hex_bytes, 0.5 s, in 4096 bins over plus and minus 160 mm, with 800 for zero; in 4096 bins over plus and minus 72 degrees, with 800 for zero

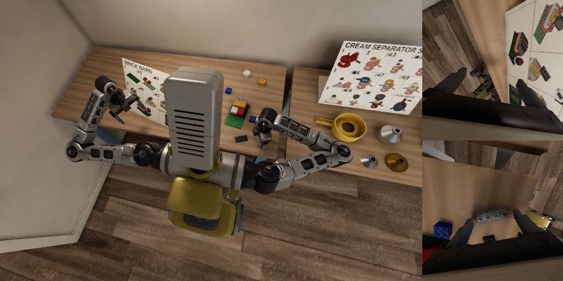R 161 881 379, 0 100 -1, 15 -1 -99, 88. L -466 756 485, 0 100 0, 73 0 69, 110. Base. Camera 907, -9 92 39, 100 10 0

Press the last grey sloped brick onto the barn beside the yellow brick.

800801844800800800344800800800800800800000800800800
